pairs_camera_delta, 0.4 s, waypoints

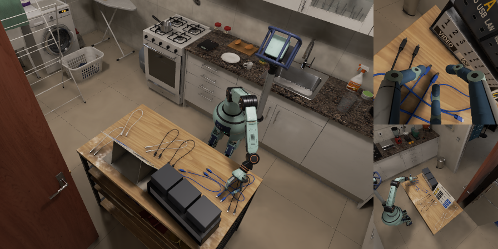R 267 413 1684, -59 81 4, -79 -58 19, 46, tips 0 -31 147, 27 16 147, -26 15 147. Base. Camera 1574, 6 -69 -72

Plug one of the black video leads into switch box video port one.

position x=+11 y=+20 z=+14 rotation rx=-3.8 ry=+26.6 rz=+7.9 grip=+1 thumb thumb_x=+0 thumb_y=+0 thumb_z=+0 index index_x=+0 index_y=+0 index_z=+0 middle middle_x=+0 middle_y=+0 middle_z=+0 | base forward=+0 left=+0 turn_left=+0.0
